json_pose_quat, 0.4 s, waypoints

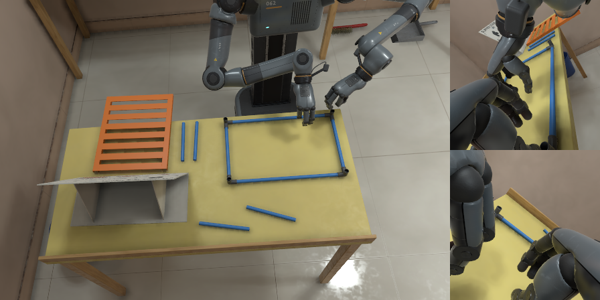R 472 26 855, 18 -1 -98, 98 -7 18, 24, tips 17 28 123, 25 69 124, 6 69 124, -13 40 66. L 424 144 870, 8 -17 -98, -40 90 -18, 35, tips 17 -21 123, 26 -72 124, 6 -72 125, -13 -40 67. Base. Camera 1275 -282 2051, -51 -1 -86, 9 99 -6
{"right": {"position": [0.472, 0.026, 0.855], "rotation": [0.066, 0.730, 0.677, 0.062], "gripper": 0.024, "thumb": [0.017, 0.028, 0.123], "index": [0.025, 0.069, 0.124], "middle": [0.006, 0.069, 0.124], "ring": [-0.013, 0.040, 0.066]}, "left": {"position": [0.424, 0.144, 0.870], "rotation": [0.020, -0.207, 0.974, -0.091], "gripper": 0.035, "thumb": [0.017, -0.021, 0.123], "index": [0.026, -0.072, 0.124], "middle": [0.006, -0.072, 0.125], "ring": [-0.013, -0.040, 0.067]}, "base": [0.000, 0.000, 0.000]}

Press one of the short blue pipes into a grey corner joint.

{"right": {"position": [0.543, -0.014, 0.870], "rotation": [0.173, 0.735, 0.638, 0.149], "gripper": 0.029, "thumb": [0.017, 0.024, 0.124], "index": [0.025, 0.070, 0.125], "ring": [-0.013, 0.040, 0.067]}, "left": {"position": [0.425, 0.146, 0.879], "rotation": [0.041, -0.204, 0.958, -0.200], "ring": [-0.013, -0.041, 0.066]}}
